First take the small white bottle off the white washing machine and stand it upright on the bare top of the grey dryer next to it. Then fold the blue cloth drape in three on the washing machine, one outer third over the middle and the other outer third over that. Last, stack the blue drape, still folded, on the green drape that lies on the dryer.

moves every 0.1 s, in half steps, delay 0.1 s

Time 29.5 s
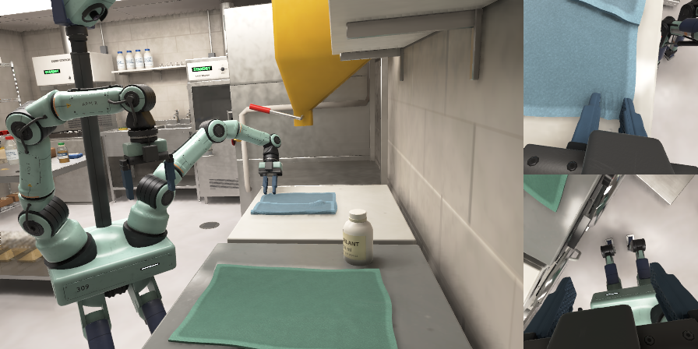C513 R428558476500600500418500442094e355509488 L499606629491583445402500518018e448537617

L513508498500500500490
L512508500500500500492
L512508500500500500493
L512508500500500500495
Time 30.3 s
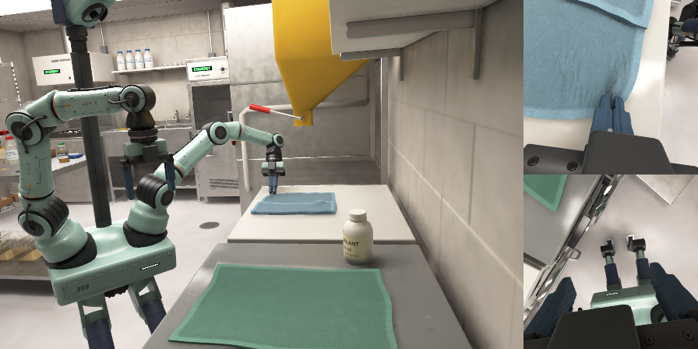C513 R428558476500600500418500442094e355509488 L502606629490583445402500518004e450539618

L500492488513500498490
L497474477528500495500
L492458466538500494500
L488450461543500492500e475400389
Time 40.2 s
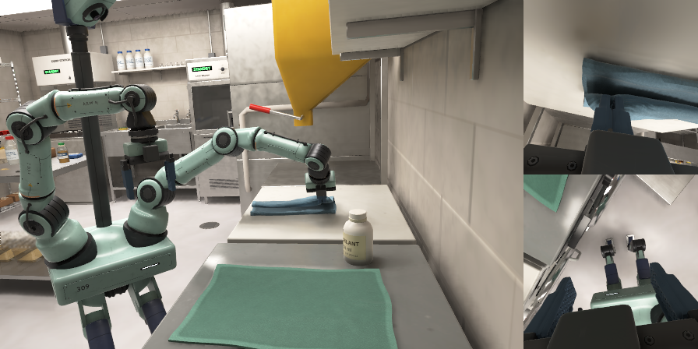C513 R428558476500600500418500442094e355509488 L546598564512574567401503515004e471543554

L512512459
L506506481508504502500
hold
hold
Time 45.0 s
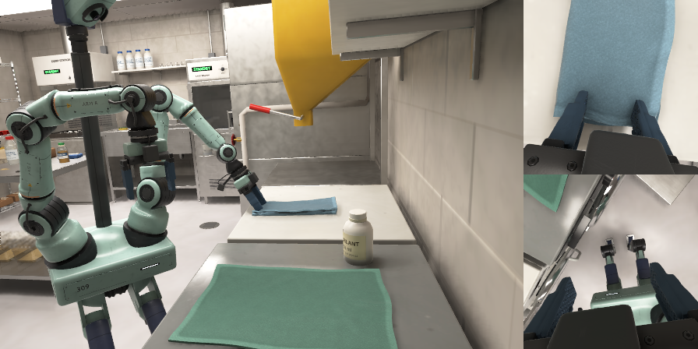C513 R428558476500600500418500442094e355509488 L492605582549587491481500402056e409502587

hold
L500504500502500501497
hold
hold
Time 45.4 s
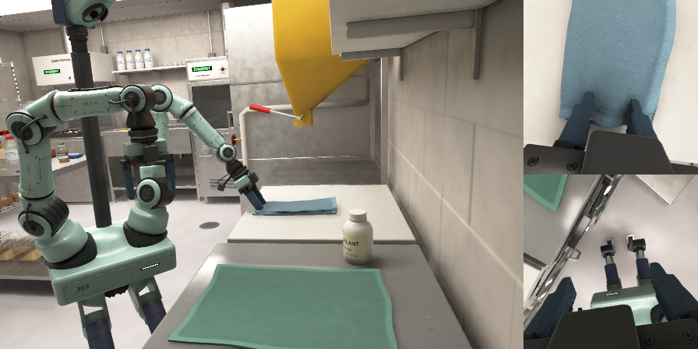C513 R428558476500600500418500442094e355509488 L492605582549587491481501402043e409502586

L500504500499500502500
L500504500499500502490
hold
hold
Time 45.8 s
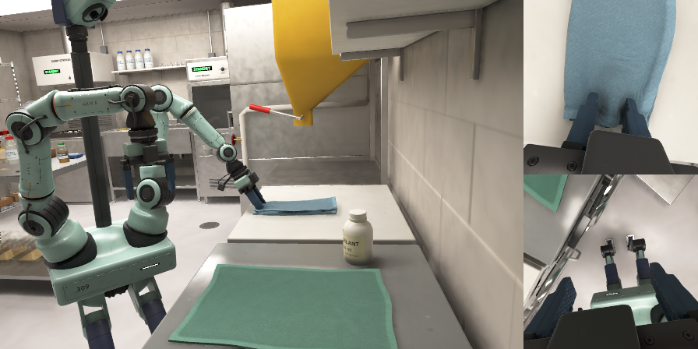C513 R428558476500600500418500442094e355509488 L492605583549587491481500402033e409502586

L498504499500500500490
hold
L498504499500500500497
hold
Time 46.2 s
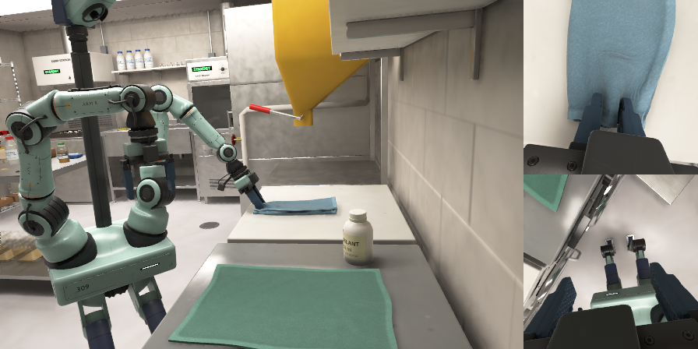C513 R428558476500600500418500442094e355509488 L492605582549587491482500402022e409502586

L500504500499500502490
hold
L499506502499500502493
L497506501500500500493
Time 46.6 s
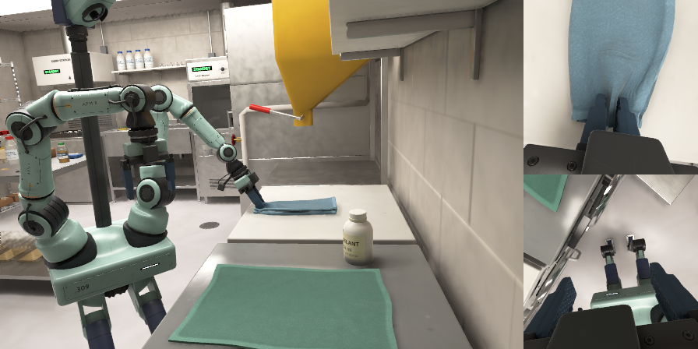C513 R428558476500600500418500442094e355509488 L492605583549587491482500402013e409502587

L497506501500500500494
L498506499502500501494
L500506500501500503494
hold
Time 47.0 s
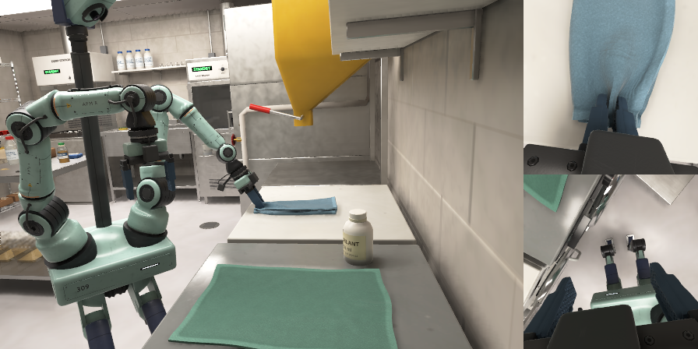C513 R428558476500600500418500442094e355509488 L492605583549587491482500402011e409502586

hold
hold
R502496501 L498500499
R503482499e499482497 L499488497500502500500e502486505
R503464499e500462496 L501470498e502468505
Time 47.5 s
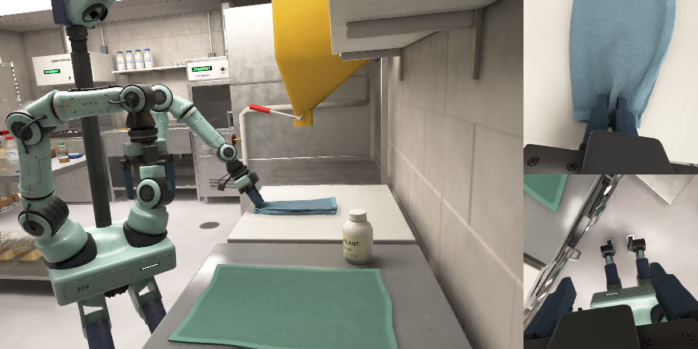C513 R428557476500600500418500442094e355509488 L492605583549587491482500402011e409502586

R502444497e499444493 L502450497e500452504
R503436495500500500500e499438493 L503436495e491446500
R502438497e498436492 L500436496e494446499
R500442500e496434491 L501442498498500499500e498446499
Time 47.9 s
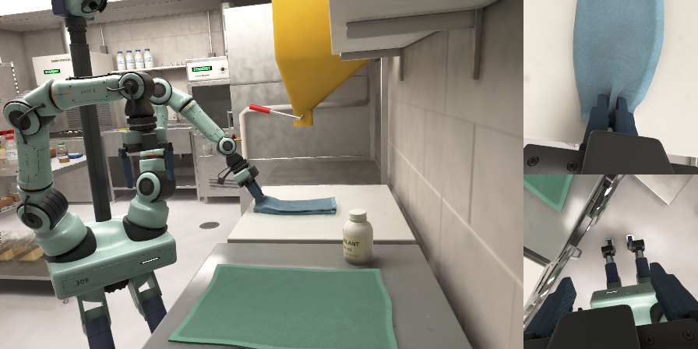C513 R428546476500600500418500442094e355499487 L492594582549587491481500402011e408493586

R500448500e495432488 L500450500e503448499
R500456500500500500500e494432487 L500456500500500500500e505450498
R499472502e493436484 L498468503e510456499
R497490505 L494486506502500501500e506474501
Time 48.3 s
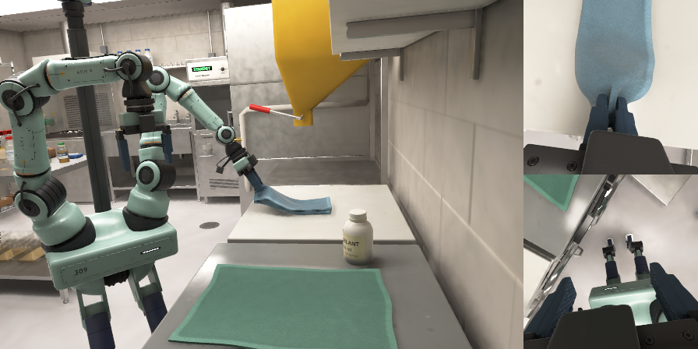C513 R429538476500600500419500442094e354487485 L492587582549587490482500402011e409484586

hold
hold
R497496505500500500500
hold
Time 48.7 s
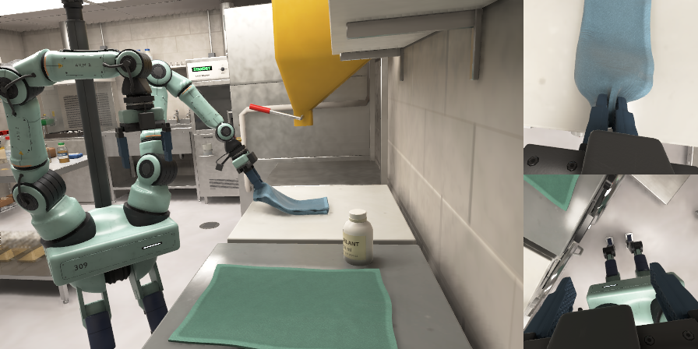C513 R428538477500600500418500442094e354485484 L491586583549587491482500402011e410482586

hold
hold
hold
hold
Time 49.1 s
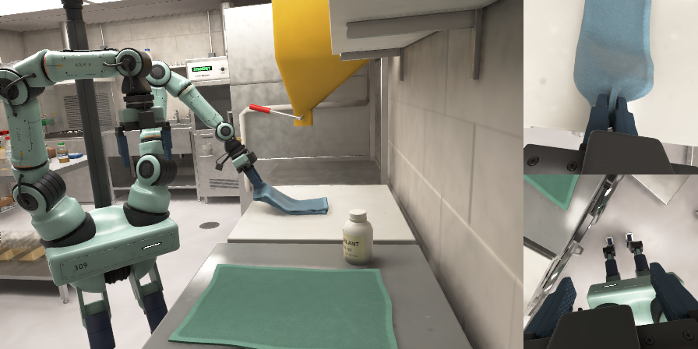C513 R428538476500600500418500442094e354485484 L492586582549587491482500402011e409482586

L500498500
hold
hold
hold
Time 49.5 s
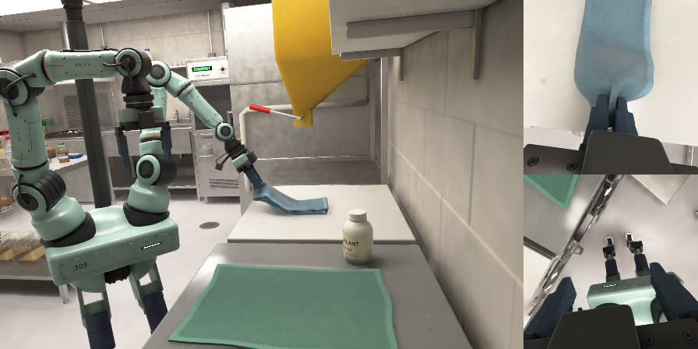C513 R428538476500600500418500442094e354485484 L492586583549587491482500402011e409482586

hold
Le498502508
Le495506518
Le492508526
Le490510529
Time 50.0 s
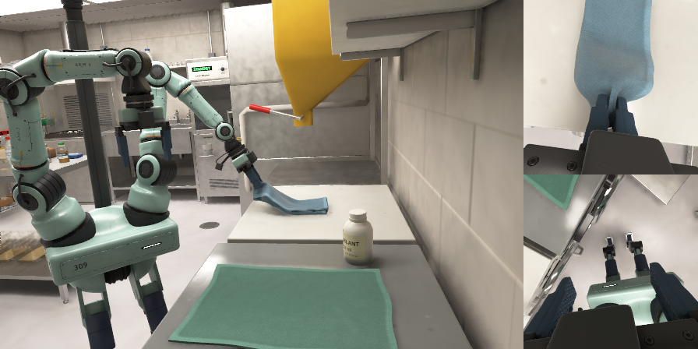C513 R428538476500600500418500442094e354485484 L492586583549587491482500402011e409483589

Le491512532
Le490514534
Le489516535
Le488520541
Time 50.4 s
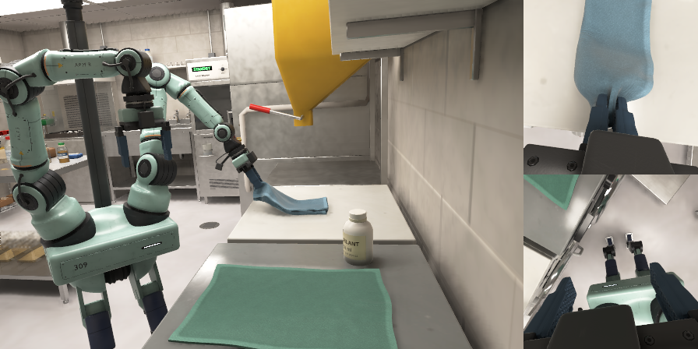C513 R428538476500600500418500442094e354485484 L492586583549587491482500402011e407485594

Le487524548
Le487530555
Le488538562
Le487548571
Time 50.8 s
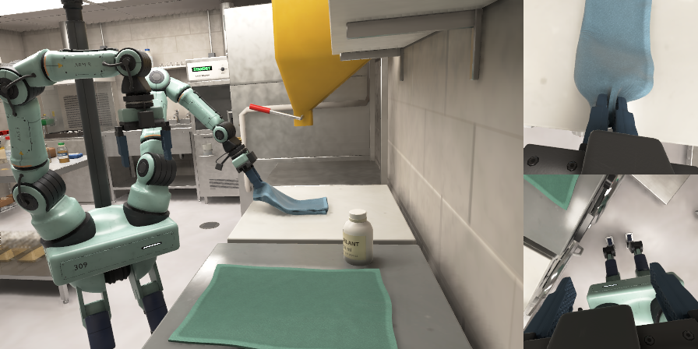C513 R428538476500600500418500442094e354485484 L492586583549587491482500402011e405490603

R497500501 Le491560577
R473500494 L519486495499500497500e502548561
R442500488 L543468485498500495500e520524530
R418500479 L570446473499500490500e538500501
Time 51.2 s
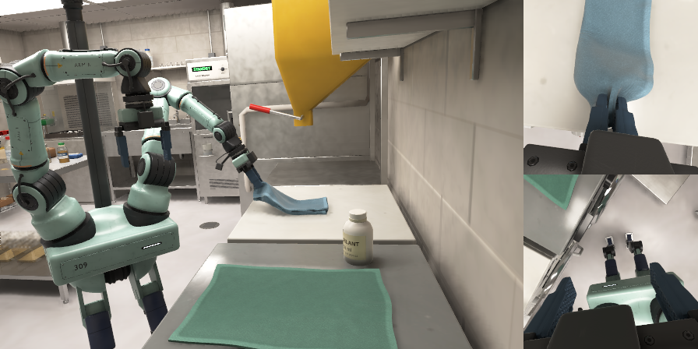C513 R424538476500600500418500442094e350484484 L495584582550586491482500402011e405498614

R407500477 L587430464499502486500e549490486
R404500478 L595420458496500482500e552488481
R405500481 L596414453495500481500
R411500479 L583408443496500479500
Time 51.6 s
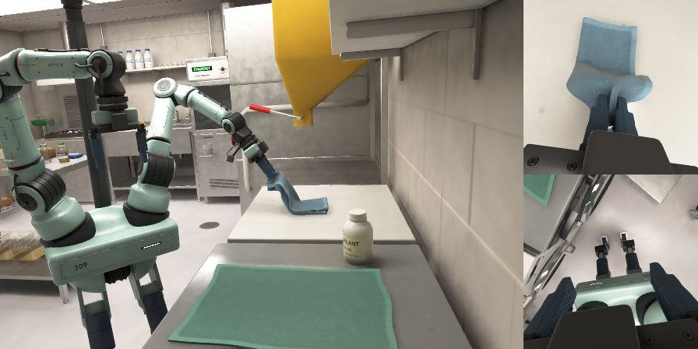C513 R410538472500600500418500442094e334482485 L509572576556582490482500402011e414496611

R419498481 L570402434496502479500
R445498487 L551398423497502477500
R472500493 L536398417495500476500e512480467
L522404409495500476500
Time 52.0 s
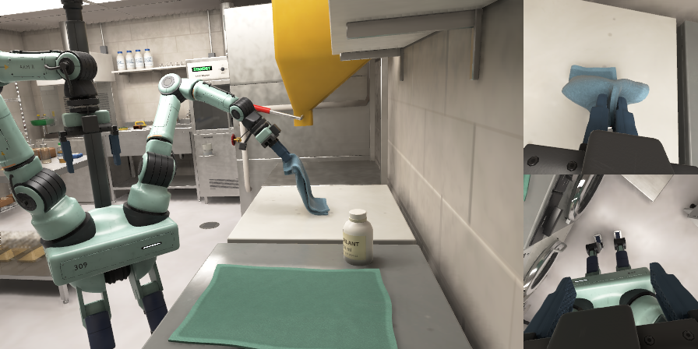C513 R397538469501600500418500442094e324483487 L520555564566574488481500402011e418492605

L512412399494500478500
L502428386496502479500
L496444378497500480500
L490466372496500482500
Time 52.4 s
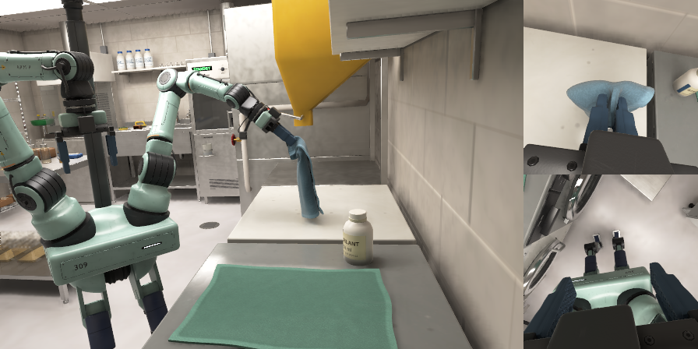C513 R396538469500600500418500442094e324482487 L522539543576563486482500402011e420488597

L486482370495500484500
L483494368497502485500
L481498367497502485500
L481498367496500486500
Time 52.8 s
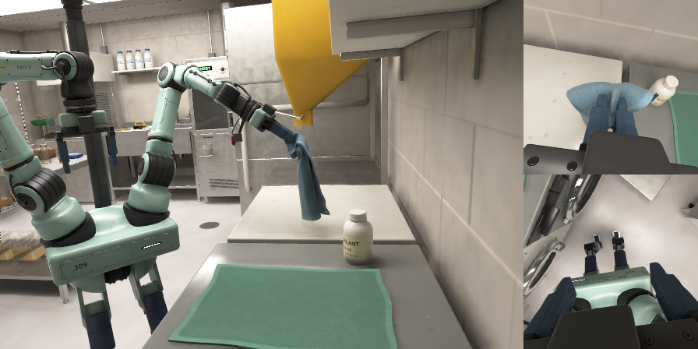C513 R396538469500600500418500442094e324482487 L520537520582556485481501402011e426484584

L481498367495500485500
L480498369496500486500
L480500369496502486500
L480500369496502486500
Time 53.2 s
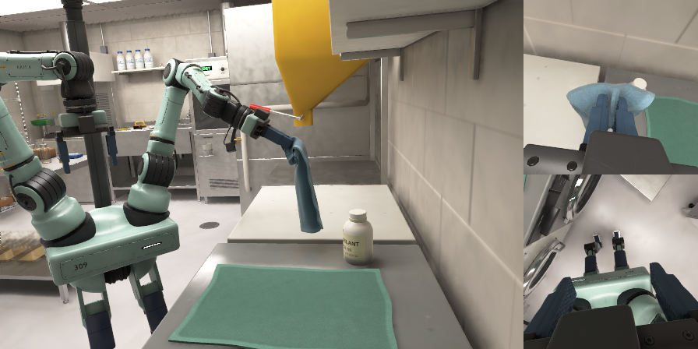C513 R396538469500600500418500442094e324482487 L516537496586548484482500402011e435484569

L481500367497500485500
L481498367497500485500
L481498367497500485500e521524386
L485500369496502486500
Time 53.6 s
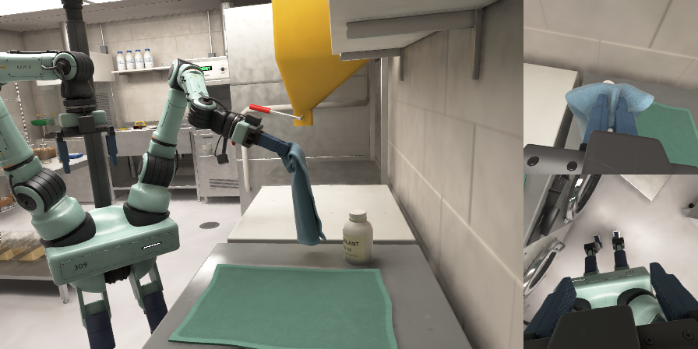C513 R396538469500600500418500442094e324482487 L514537475589542484482500402011e441487550

L490502368496502486500
L507506370496500486500
L525510371496500486500
L544516378498500487500
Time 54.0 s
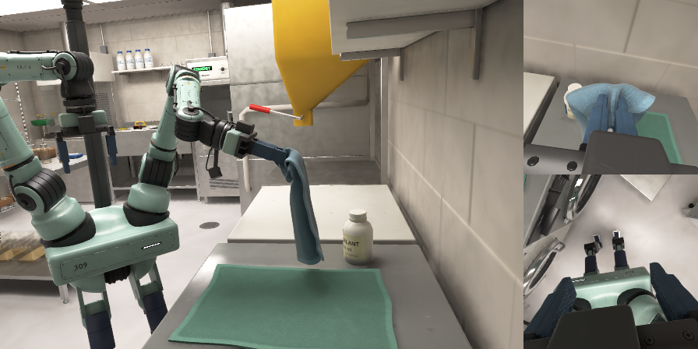C513 R396538469500600500418500442094e324483487 L514538449593533483482500402011e443495528

L560518387499502490500
L568520401499502490500
L570518413498502492500
L563516425498502492500
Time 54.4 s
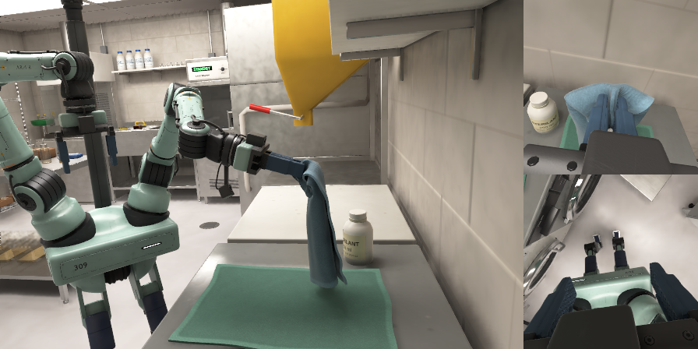C513 R396538469500600500418500442094e324483487 L523541432594529483482500402011e446510510

L556514438
L545510450498502495500
L536508461
L517520478
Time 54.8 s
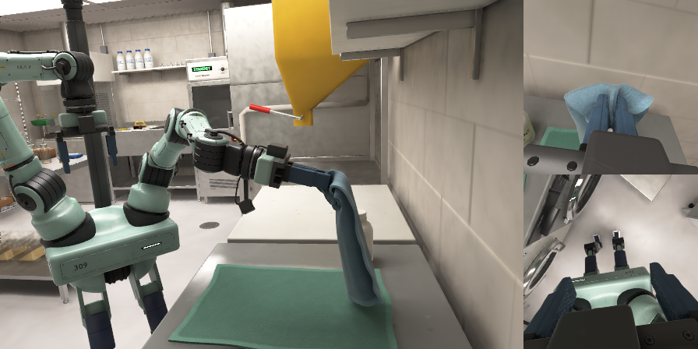C513 R396538469500600500418500442094e324483487 L532544421595526482482500402011e447526499

L498538492501500503500
L475552504503500515500
L457558508507500529500
L443560511508500539500
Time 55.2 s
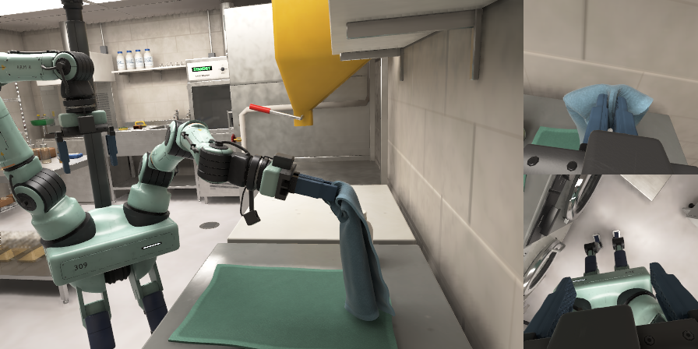C513 R396538469500600500418500442094e324483487 L530552420593533483482500402011e447526499

L438562513508500543500
L436562512508500543500
L436560512509500544500
L436560512509500544500
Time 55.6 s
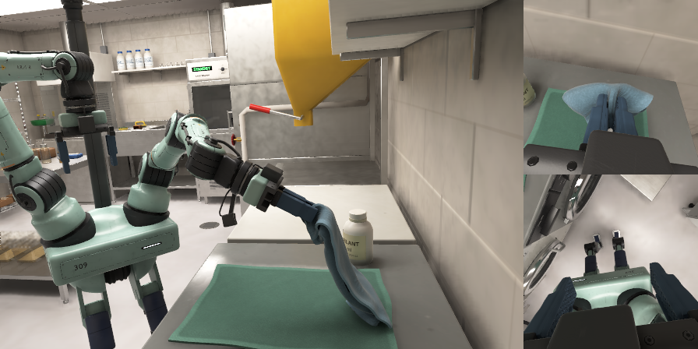C513 R396538469500600500418500442094e324483487 L519563422581557485482500402011e448523501

L435560514509500544500
L432562514509500544500
L432564514509500544500
L430566513509500544500
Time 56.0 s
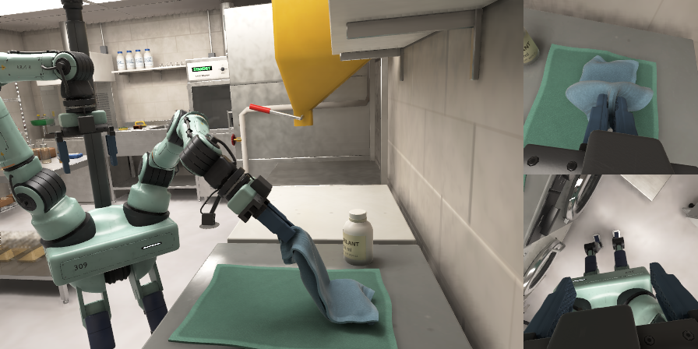C513 R396538469500600500418500442094e324483487 L507574424563577489482500402011e449522503

L429568512508500543500
L428570514508500543500
L425570515509500544500e523524504
L425572515508500546500e524530502
